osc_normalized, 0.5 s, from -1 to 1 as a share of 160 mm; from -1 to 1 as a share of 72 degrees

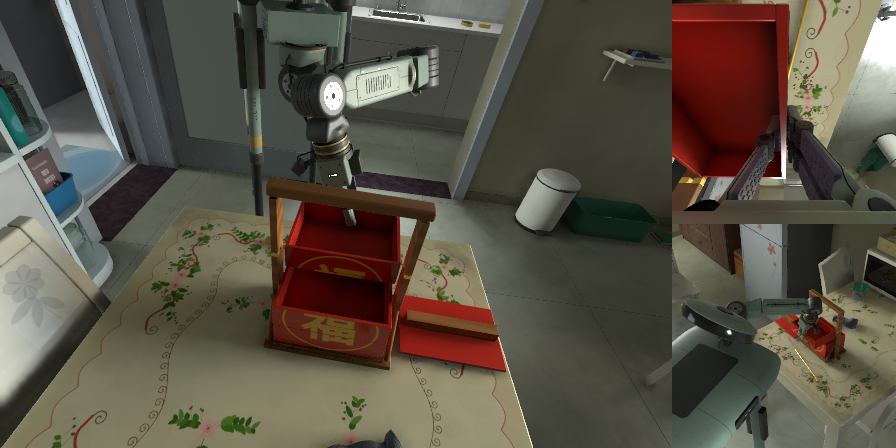R 741 1 924, 14 30 -94, -92 40 -1, 5. Base. Camera 1245 -210 1346, -73 26 -63, 27 96 9

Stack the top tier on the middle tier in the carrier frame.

[0.399, -0.175, -0.042, 0.000, 0.000, 0.000, 1.00, 0.000, 0.000, 0.000]
